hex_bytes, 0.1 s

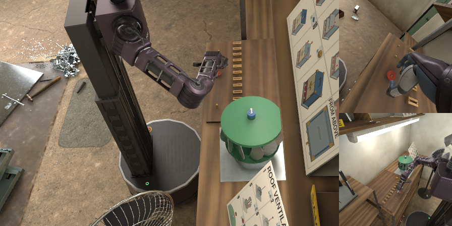R -16 1321 1261, -1 100 0, 27 0 96, 24, tips 13 14 90, 13 65 91, 5 36 62, -8 34 56, -18 33 50. Base. Camera 1356, -14 77 62, 98 18 0

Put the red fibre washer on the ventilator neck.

8017FF831800800800C7F8078218008067E6806800800800800800800800800800800800800
